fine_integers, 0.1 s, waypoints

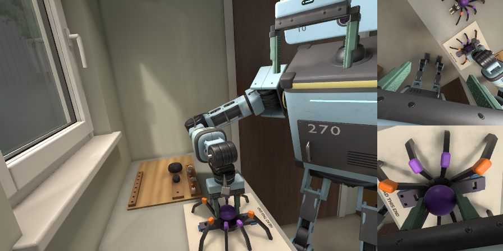R 429 -252 826, -1 0 -100, 76 -65 -1, 56. L 431 -33 1272, 0 0 -100, 0 -100 0, 110. Base. Camera 888 70 1290, -69 -68 -27, -67 73 -12
42889,-25187,82637,-28531,-13032,67,5631,43074,-3313,127170,-31407,-32,8,11000,0,0,0

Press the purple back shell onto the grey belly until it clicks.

42989,-25226,81643,-28562,-13031,87,4642,43023,-3295,127179,-31420,-30,-1,11000,34,-20,7
